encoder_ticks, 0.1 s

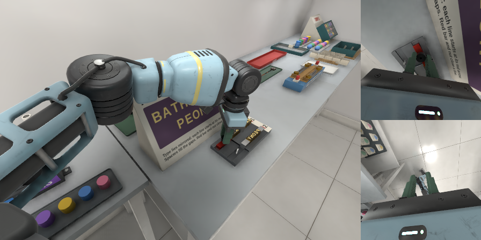R joints 117 82 -59 127 107 -110 78, 361 -383 984, 0 2 -100, -49 -87 -1, 26. L joints 128 4 -103 57 102 -83 164, 622 29 851, -1 1 -100, 92 39 0, 24. Torso joints 334. Base. Head 21 40. Camera 217 30 1243, 71 27 -65, 36 -93 0
3378,2980,1379,3495,3260,793,2934,26,3504,2096,870,2697,3210,1103,3916,24,334,0,0,2048,2287,2507

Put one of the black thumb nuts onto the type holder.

3378,2980,1379,3494,3260,793,2934,26,3500,2095,870,2697,3207,1106,3916,0,334,0,0,2048,2287,2507
